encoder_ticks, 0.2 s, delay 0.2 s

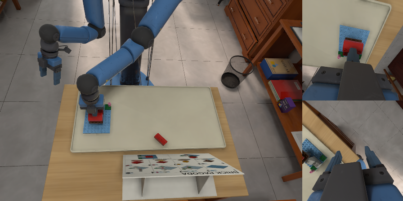R joints 34 -8 134 0 -105 2, 362 -409 141, 30 -20 -93, -59 -81 -1, 74. L joints -41 50 44 0 -95 40, 540 -193 118, -1 0 -100, -2 -100 0, 0. Torso joints 691. Base. Camera 986 -70 949, -52 14 -84, 8 99 12
2437,1956,3573,2047,854,2069,74,1579,2618,2554,2053,964,2506,0,691,0,0,2048

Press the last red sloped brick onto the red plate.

2437,1956,3578,2047,851,2069,74,1597,2552,2729,2043,889,2470,0,691,0,0,2048
